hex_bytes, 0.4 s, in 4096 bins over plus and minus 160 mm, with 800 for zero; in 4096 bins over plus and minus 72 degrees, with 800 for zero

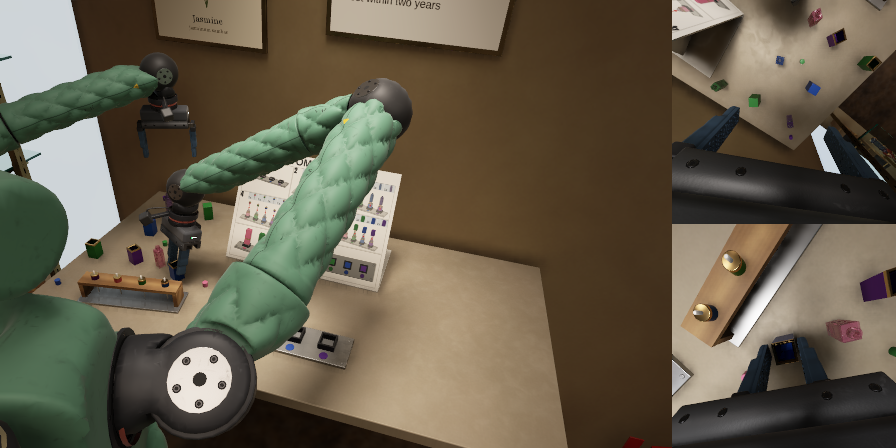R -350 748 925, -18 97 -17, -69 0 72, 35. L -404 544 1143, 0 100 0, -99 0 -16, 110. Base. Camera 1638, 3 54 84, 100 -6 0

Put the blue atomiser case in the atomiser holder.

8058047DD800800800DEF800800800800800800000800800800
